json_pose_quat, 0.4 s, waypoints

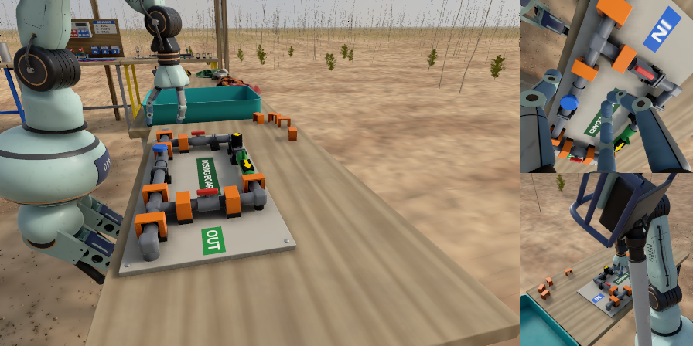R 300 -109 957, 1 0 -100, 100 0 1, 49, tips 0 -79 147, 9 4 147, -8 5 146. Base. Camera 346 -1013 1197, 20 88 -43, 98 -22 -1
{"arm": {"position": [0.300, -0.109, 0.957], "rotation": [0.003, 0.708, 0.706, 0.005], "gripper": 0.049, "thumb": [0.000, -0.079, 0.147], "index": [0.009, 0.004, 0.147], "middle": [-0.008, 0.005, 0.146]}, "base": [0.000, 0.000, 0.000]}

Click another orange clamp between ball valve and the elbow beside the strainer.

{"arm": {"position": [0.304, -0.108, 0.956], "rotation": [0.001, 0.708, 0.706, 0.003], "thumb": [0.000, -0.079, 0.146], "index": [0.008, 0.005, 0.147]}, "base": [0.076, 0.008, 0.001]}
